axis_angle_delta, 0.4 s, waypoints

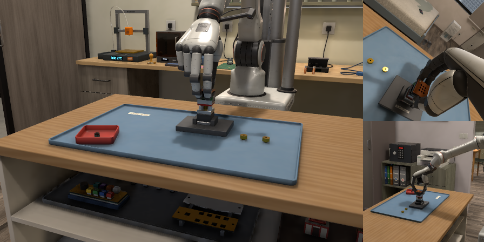R 665 32 115, 2 0 -100, 100 9 2, 34, tips 22 37 176, 34 93 178, 9 93 177, -15 61 80, -31 60 72. Base. Camera 1500 342 312, -87 -40 -30, -42 91 1

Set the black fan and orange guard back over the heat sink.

position: 0.0 0.0 -0.2; gripper: 3.5; thumb: 0.0 -0.1 0.0; index: 0.0 0.1 0.0; middle: 0.0 0.1 0.0; ring: 0.0 0.0 0.0; little: 0.1 0.0 0.0
base: 0.0 0.0 0.0
